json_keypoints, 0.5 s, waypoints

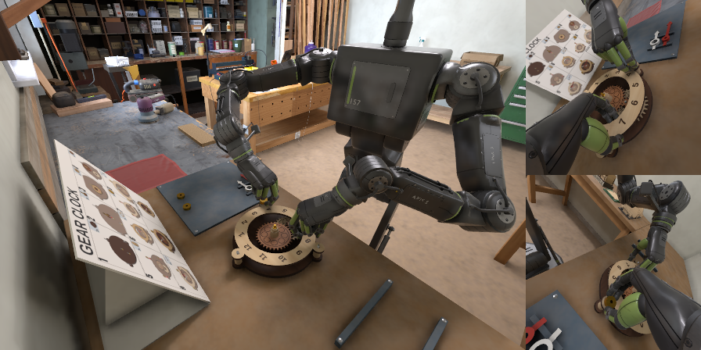R 455 -121 909, -1 0 -100, -15 99 0, 17, tips 15 32 124, 24 63 125, 6 64 125, -10 40 58, -21 40 53. L 466 47 895, 2 -1 -100, -63 78 -2, 26, tips 15 -27 125, 23 -67 125, 6 -68 125, -10 -43 56, -22 -42 51. Base. Camera 886 252 1362, -63 -55 -54, -67 75 2
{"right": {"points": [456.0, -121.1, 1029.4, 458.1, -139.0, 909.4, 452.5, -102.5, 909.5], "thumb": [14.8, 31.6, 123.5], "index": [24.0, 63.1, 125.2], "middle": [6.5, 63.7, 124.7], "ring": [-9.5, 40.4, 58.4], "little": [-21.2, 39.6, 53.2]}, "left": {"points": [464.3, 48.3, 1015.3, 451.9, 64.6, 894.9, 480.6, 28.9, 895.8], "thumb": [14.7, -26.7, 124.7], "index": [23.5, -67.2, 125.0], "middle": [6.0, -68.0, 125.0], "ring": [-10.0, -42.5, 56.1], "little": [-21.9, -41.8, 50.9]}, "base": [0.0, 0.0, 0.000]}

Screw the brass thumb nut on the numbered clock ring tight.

{"right": {"points": [454.7, -119.7, 1028.9, 447.3, -129.0, 909.0, 460.1, -111.1, 908.9], "thumb": [17.1, 45.7, 119.1], "index": [22.5, 56.4, 123.3], "middle": [5.5, 55.6, 121.7], "ring": [-10.5, 42.1, 56.5], "little": [-21.2, 40.9, 51.6]}, "left": {"points": [464.1, 48.2, 1015.0, 456.6, 58.5, 894.7, 475.8, 34.6, 895.3], "thumb": [16.1, -42.6, 120.7], "index": [22.6, -58.6, 123.1], "middle": [5.9, -60.0, 122.5], "ring": [-10.1, -42.8, 56.1], "little": [-21.5, -41.8, 50.8]}, "base": [-0.1, -0.1, 0.000]}
